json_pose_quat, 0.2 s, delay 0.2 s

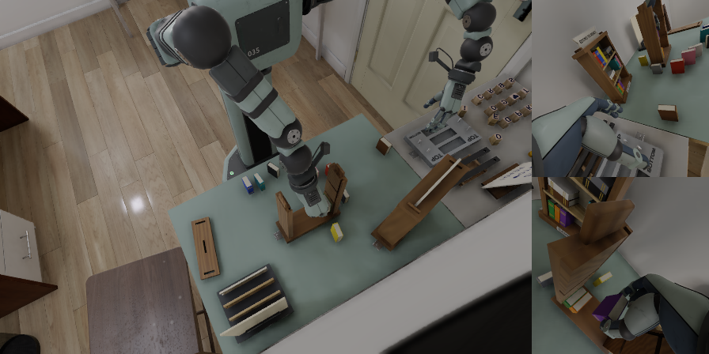R 509 -75 143, -26 8 -96, 97 2 -26, 26, tips 12 12 104, 12 64 105, 5 37 56, -8 35 49. L 440 365 140, -17 -25 -95, -82 58 -1, 75, tips 13 5 105, 20 -83 105, 5 -84 105, -8 -34 55. Base. Camera 744 -269 891, -44 14 -89, 47 88 -9
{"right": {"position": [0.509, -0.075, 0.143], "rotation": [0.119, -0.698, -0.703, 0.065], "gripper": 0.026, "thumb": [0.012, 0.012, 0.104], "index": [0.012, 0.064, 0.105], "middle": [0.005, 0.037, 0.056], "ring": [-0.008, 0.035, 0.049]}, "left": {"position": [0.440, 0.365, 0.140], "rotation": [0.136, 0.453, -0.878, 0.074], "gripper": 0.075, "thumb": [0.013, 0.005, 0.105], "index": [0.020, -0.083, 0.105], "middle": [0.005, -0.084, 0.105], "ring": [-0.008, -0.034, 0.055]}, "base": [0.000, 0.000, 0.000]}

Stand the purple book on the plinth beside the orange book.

{"right": {"position": [0.492, -0.066, 0.077], "rotation": [0.106, -0.698, -0.700, 0.104], "gripper": 0.011, "thumb": [0.013, 0.018, 0.104], "index": [0.013, 0.058, 0.105], "middle": [0.005, 0.037, 0.055]}, "left": {"gripper": 0.076, "index": [0.019, -0.083, 0.105], "middle": [0.005, -0.084, 0.106]}}
